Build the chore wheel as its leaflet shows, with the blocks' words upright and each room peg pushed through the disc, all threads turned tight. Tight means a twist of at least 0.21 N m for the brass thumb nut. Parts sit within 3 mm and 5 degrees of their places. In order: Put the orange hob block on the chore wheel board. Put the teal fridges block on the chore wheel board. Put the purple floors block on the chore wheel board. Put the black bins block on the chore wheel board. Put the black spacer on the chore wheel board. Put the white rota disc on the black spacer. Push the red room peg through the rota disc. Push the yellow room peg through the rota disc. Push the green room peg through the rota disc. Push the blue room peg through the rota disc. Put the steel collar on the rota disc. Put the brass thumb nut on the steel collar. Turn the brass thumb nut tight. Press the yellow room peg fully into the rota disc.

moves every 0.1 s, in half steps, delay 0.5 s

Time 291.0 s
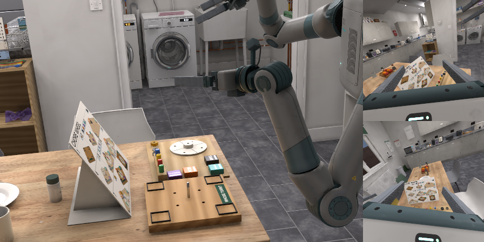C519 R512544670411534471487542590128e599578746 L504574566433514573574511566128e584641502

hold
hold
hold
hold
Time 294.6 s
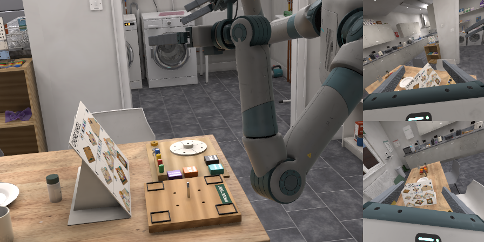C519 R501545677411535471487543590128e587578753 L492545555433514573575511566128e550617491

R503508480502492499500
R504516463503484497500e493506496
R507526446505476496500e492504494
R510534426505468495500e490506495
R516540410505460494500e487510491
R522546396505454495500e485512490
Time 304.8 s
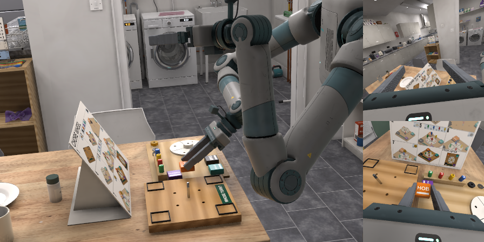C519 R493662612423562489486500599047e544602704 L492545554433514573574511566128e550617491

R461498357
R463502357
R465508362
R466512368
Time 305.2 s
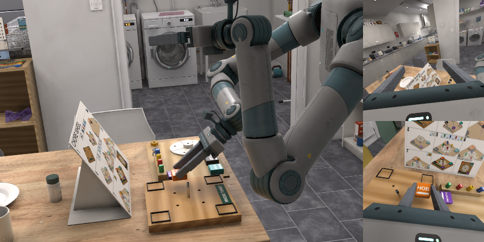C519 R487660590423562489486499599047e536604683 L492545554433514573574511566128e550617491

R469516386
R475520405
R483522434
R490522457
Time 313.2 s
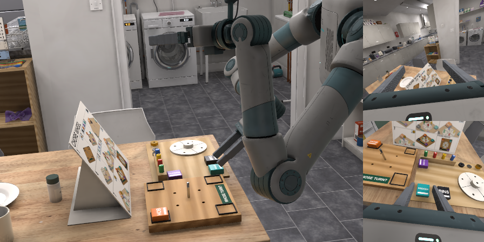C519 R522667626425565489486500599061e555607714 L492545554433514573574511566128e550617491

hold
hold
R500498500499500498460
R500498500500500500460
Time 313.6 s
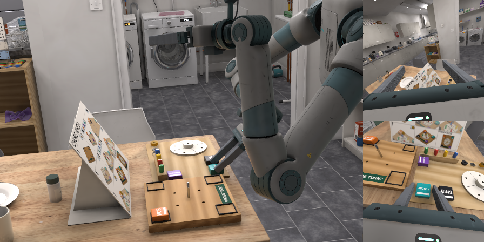C519 R520672626425565489486500599061e556609714 L492545554433514573574511566128e550617491

R500498500500500500460
R502498501500500500490
R502498501500500500490
R502498501500500500490
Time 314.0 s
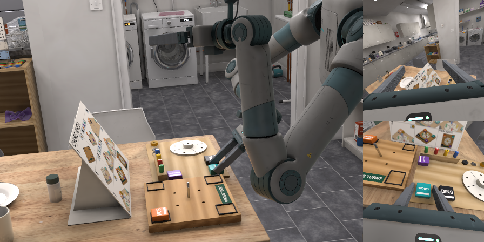C519 R519673625425565489486500599061e556609713 L492545554433514573574511566128e550617491

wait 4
R499486498
R492476494
R469466480
R444464464
R416466447
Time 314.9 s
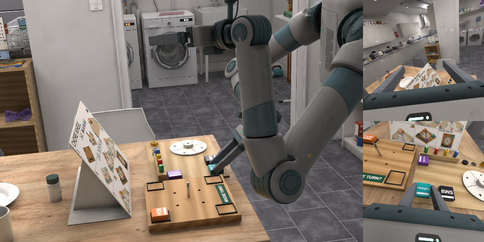C519 R519673626425565489486500599047e556609714 L492545554433514573575511566128e550617491

R396468436
R386472429e433464432
R381474426
R378478425
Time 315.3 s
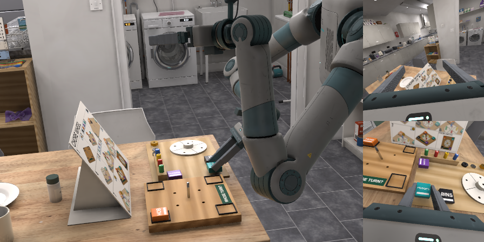C519 R517670624425565489486500599047e554608713 L492545554433514573574511566128e550617491

R378482425
R381488426498502501500
R386492431
R399498439
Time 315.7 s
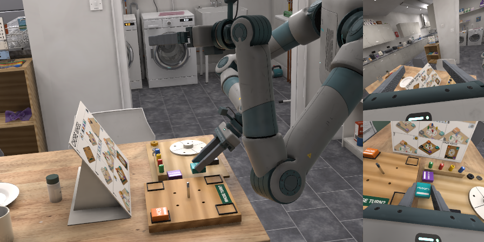C519 R501666614425565490486500599047e546604705 L492545554433514573574511566128e550617491

R417502451
R442508465
R462512478
R480510489
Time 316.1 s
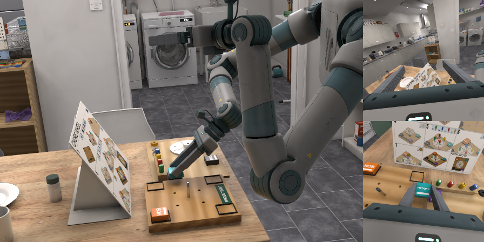C519 R482664603425566490487500599047e537599693 L492545554433514573574511566128e550617491

R493506496500500500500
hold
hold
hold
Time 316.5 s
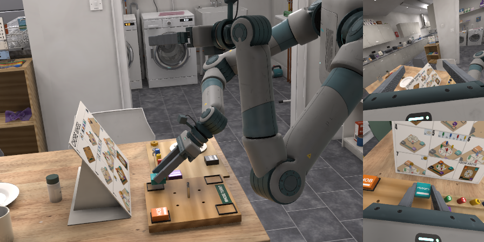C519 R469664595425565490487500599047e532597683 L492545554433514573574511566128e550617491

hold
hold
hold
R503498503
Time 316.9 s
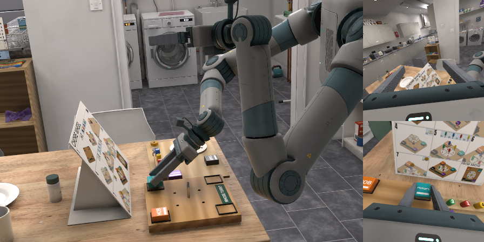C519 R467666593425565490487500599047e532598681 L492545554433514573574511566128e550617491

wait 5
R499500504
R500504506
R500508506500498500500
R502510506
R501510504
R501508504
hold
hold
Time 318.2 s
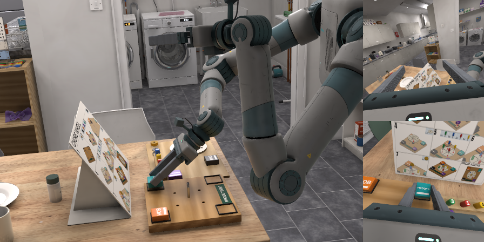C519 R467666594425566490487500599047e532598681 L492545554433514573575511566128e550617491

hold
R501500502
R501494502
R501488502
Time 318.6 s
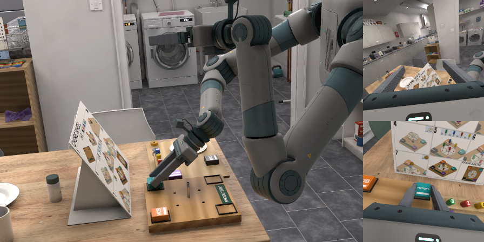C519 R467667594425565490486500599047e533598681 L492545554433514573574511566128e550617491

R501484502
hold
hold
hold
hold
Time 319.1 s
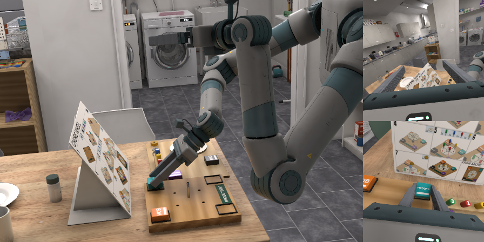C519 R467667594425566490486500599047e532598681 L492545554433514573575511566128e550617491

hold
hold
hold
hold
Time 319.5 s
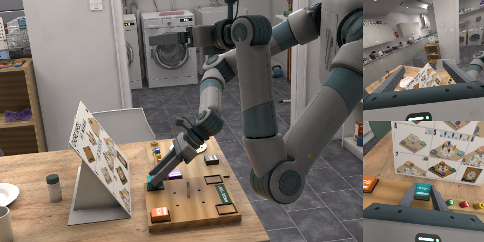C519 R467665594425566489486500599047e532597682 L492545554433514573574511566128e550617491

R504502501
R504506501
R504510501498502501500
R502510501
R502510501
R502508501
hold
R502502501
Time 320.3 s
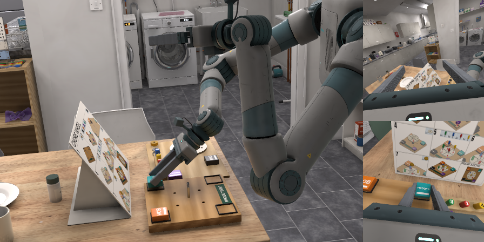C519 R467666594425566489486500599047e532598681 L492545554433514573574511566128e550617491

hold
hold
hold
R502498501500500500514
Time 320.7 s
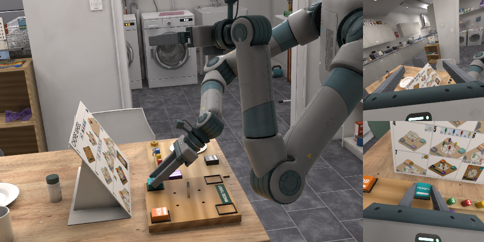C519 R467668594425565490487501599047e533599681 L492545554433514573574511566128e550617491

hold
hold
hold
R502494501
R509480504
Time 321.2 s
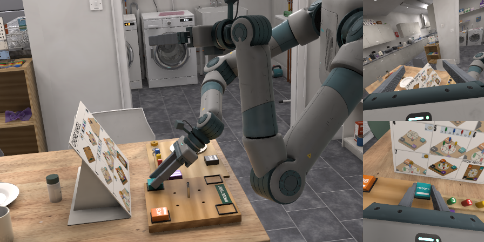C519 R467668594425565490487501599047e533599681 L492545554433514573574511566128e550617491

R518464503
R524448505
R530444510
R537454527500498500500
R547472549
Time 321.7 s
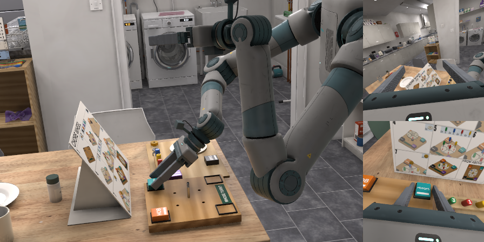C519 R467668594425566490487501599061e533599681 L492545554433514573575511566128e550617491

R559492577502494499500
R569508597502492499500
R569518601501492498500
R561524591499492498500
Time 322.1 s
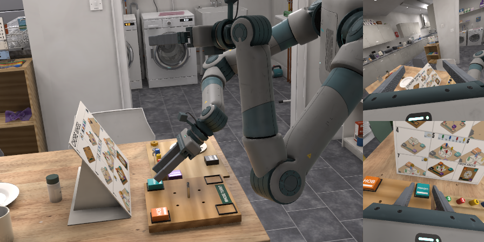C519 R470661595425565490487501599061e532597683 L492545554433514573575511566128e550617491

R545526568
R528526546
R513518525
R506508513
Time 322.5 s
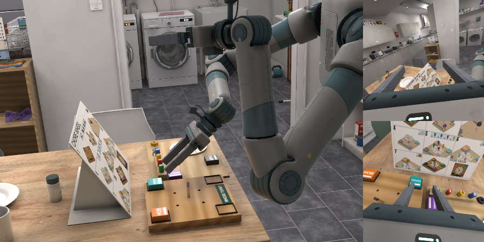C519 R479660606426566488484500599061e535595694 L492545554433514573575511566128e550617491

hold
hold
hold
R496510499
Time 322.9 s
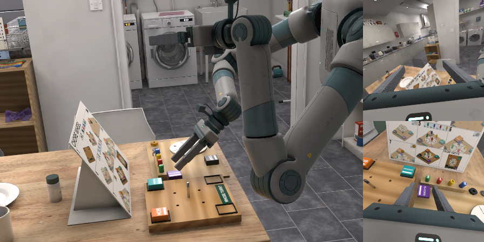C519 R486664617427566485481501598061e542596707 L492545554433514573575511566128e550617491

R491522498e496506487
R487534498
R484538496
R485536498
R489528499
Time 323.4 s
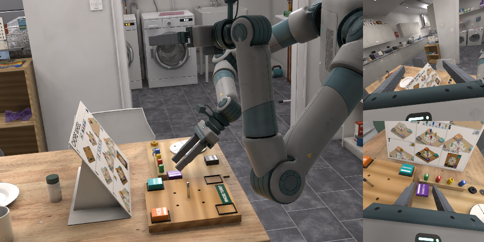C519 R486665618427566485481500598061e543596709 L492545554433514573575511566128e550617491

R494518500
hold
hold
hold
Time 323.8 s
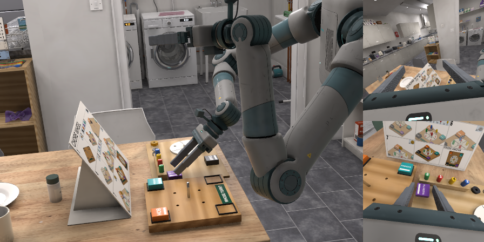C519 R484669617427566485481500598061e543597707 L492545554433514573574511566128e550617491

R502498499501502502460
R502498499501502502460
R502498499500500500460
R502498501500500500490
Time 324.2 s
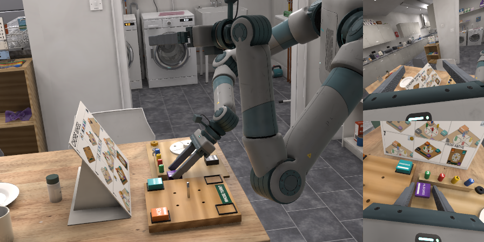C519 R482673617427566485481500598061e543599706 L492545554433514573574511566128e550617491

R501498502500500500490
R502498501500500500490
hold
hold
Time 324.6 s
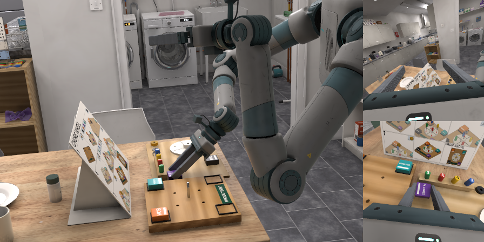C519 R482673617426566486481500598047e543599705 L492545554433514573574511566128e550617491

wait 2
R506480498
R513464494500494500500
R529452479500466500500
R548454465500432500500
R565462457500402500500
R577470451498386501500
R586476450498378501500
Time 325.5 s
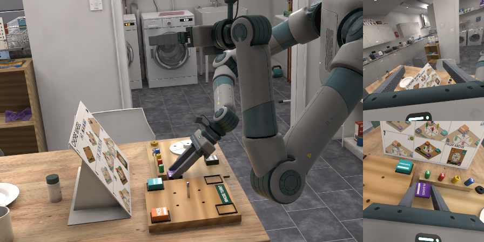C519 R483673617427566486481500598047e543599706 L492545554433514573575511566128e550617491

R590480451498374499500
R593484455498372499500
R593488463499372498500
R591492470500388500500
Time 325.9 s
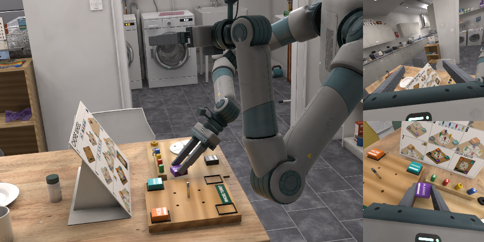C519 R488666613433566467456499590047e543591713 L492545554433514573575511566128e550617491

R587498477502408499500
R572508483502438499500
R552514487
R533514493
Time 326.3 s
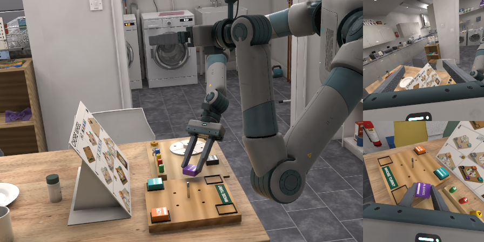C519 R501664604466566433410500544047e539571718 L492545554433514573574511566128e550617491

R517508495
hold
hold
hold
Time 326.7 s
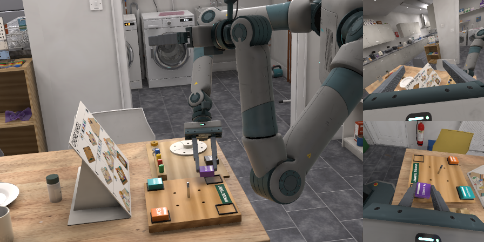C519 R514663600505566425400500493047e529557705 L492545554433514573574511566128e550617491

hold
hold
hold
hold
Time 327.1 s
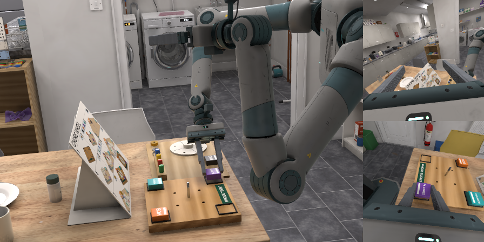C519 R518665599510566426401500487047e528557703 L492545554433514573574511566128e550617491

hold
R502502501
R504506501
R504510501
R502512501
R502512501
R502510501
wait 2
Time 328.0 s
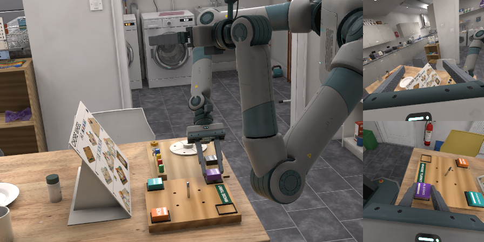C519 R518666599510566426401500487047e528558703 L492545554433514573574511566128e550617491

hold
hold
R502498501500500500514
hold
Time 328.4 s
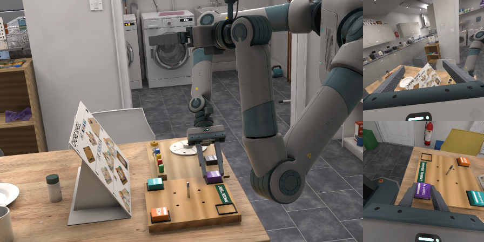C519 R518668599510566426401500486047e529560703 L492545554433514573575511566128e550617491

hold
hold
R501490504
R499474511
R500460529500510500500
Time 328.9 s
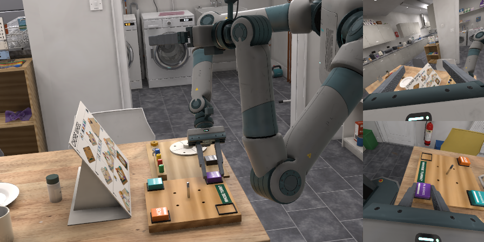C519 R518668599510566426401500487059e529560703 L492545554433514573574511566128e550617491

R500452552502528499500
R503456570502554499500
R502466579500582500500
R504478586500602500500
R504486594502612499500
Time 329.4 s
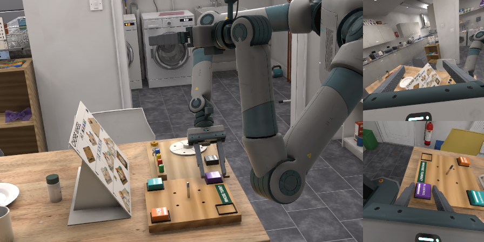C519 R518667599510566426401500487061e529559703 L492545554433514573575511566128e550617491

R504492601502618499500
R503496605502620499500
R504500609502620501500
R507504610501620502500
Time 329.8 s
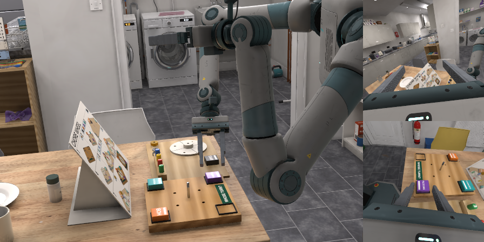C519 R518661608493567426400500509061e537557718 L492545554433514573575511566128e550617491

R512508607501610502500
R514514598501588502500
R514520584501560502500
R507526560501534502500
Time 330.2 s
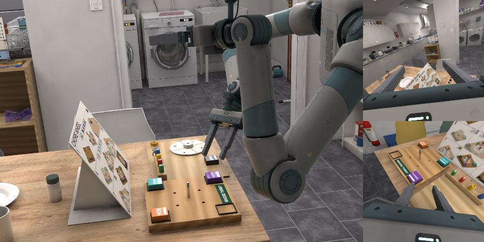C519 R519659621453568443424501565061e557577735 L492545555433514573575511566128e550617491

R503526539
hold
hold
hold
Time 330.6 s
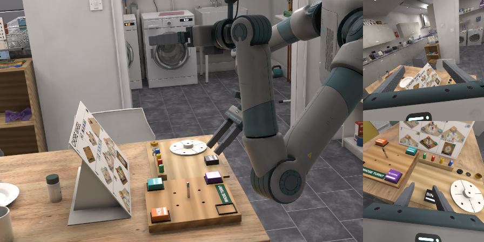C519 R520661638430568479472501596061e565595734 L492545554433514573575511566128e550617491

hold
R502500499
hold
hold
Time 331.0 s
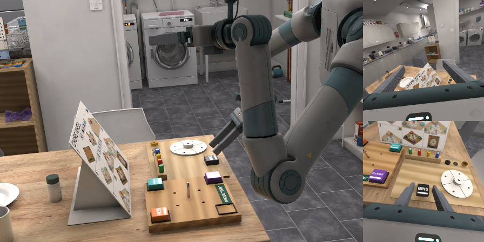C519 R520664646427568490487500599061e569598734 L492545554433514573575511566128e550617491

hold
R501498498
hold
R499498498
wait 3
R498510499
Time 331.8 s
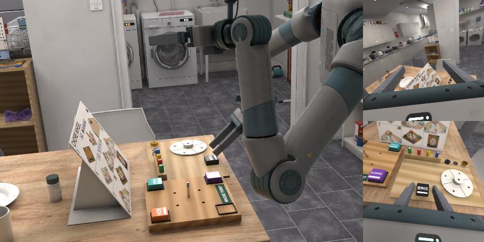C519 R520665646427568490487500599061e569598734 L492545554433514573575511566128e550617491

R491522498500498500500
R487534498
R485538498
R487536498
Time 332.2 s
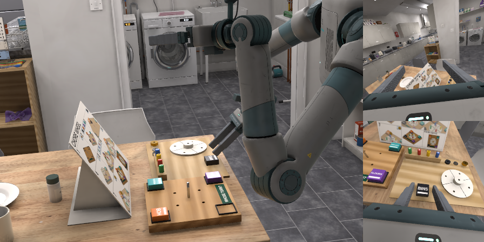C519 R520665646427568490487500599061e569599734 L492545554433514573574511566128e550617491

R489528499e491504492
hold
R498508499
hold
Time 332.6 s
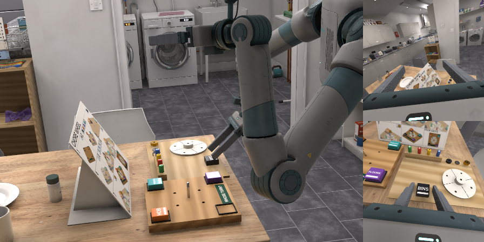C519 R519668645427568490486500599061e569599734 L492545554433514573574511566128e550617491

hold
hold
R502498499500500500460
R502498499500500500460
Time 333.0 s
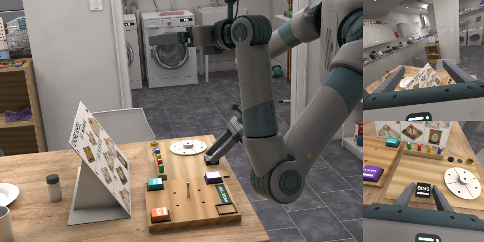C519 R517673645427568489486500599061e569601733 L492545554433514573574511566128e550617491

R502498499500500500460
R500498500501500502490
R500498500501500502490
R502498501500500500490
hold
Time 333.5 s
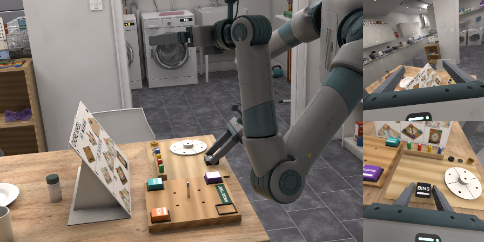C519 R517673645427568489486500599049e568601732 L492545554433514573574511566128e550617491

hold
hold
hold
hold
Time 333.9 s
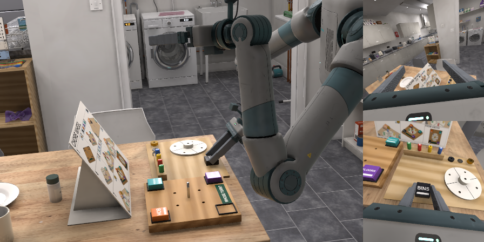C519 R517673645427567490486500599047e568601732 L492545554433514573574511566128e550617491

R502480499
R501464496
R501448481
R503444460
R507448423
R508456390
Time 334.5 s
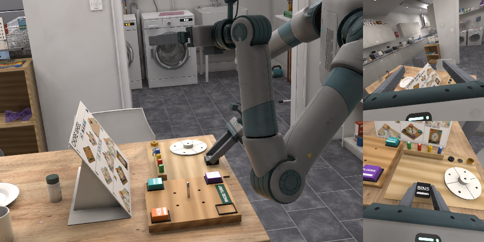C519 R517673645427568489486500599047e568600732 L492545554433514573574511566128e550617491

R509466366
R511474355
R511480351e428556344
R513486351
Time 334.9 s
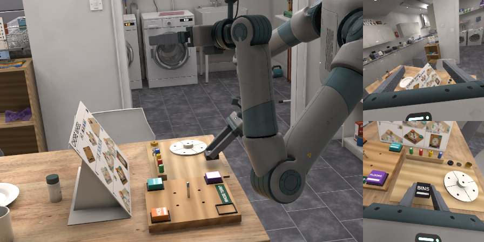C519 R517666642427568489486500599047e566599732 L492545554433514573574511566128e550617491

R513490349
R513492349
R513494349
R513498351
